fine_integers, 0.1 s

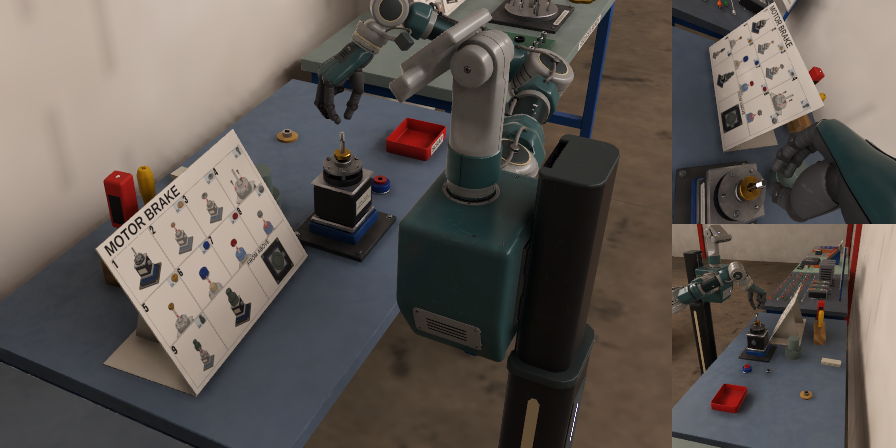R 432 -318 1034, 1 0 -100, 61 79 1, 10, tips 15 34 123, 23 59 124, 6 60 124, -10 41 57, -22 41 51. Base. Camera -279 973 1803, 40 -71 -57, -88 -48 -2
43242,-31802,103383,10072,29676,120,1026,1484,3431,12317,2348,5877,12441,600,6037,12410,-990,4112,5690,-2160,4071,5135,0,0,0

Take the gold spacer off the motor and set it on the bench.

45496,-32907,103311,10079,29688,115,1855,1522,2980,12408,2352,6354,12516,680,6339,12528,-1018,3979,6578,-2091,3873,5936,-11,16,-7
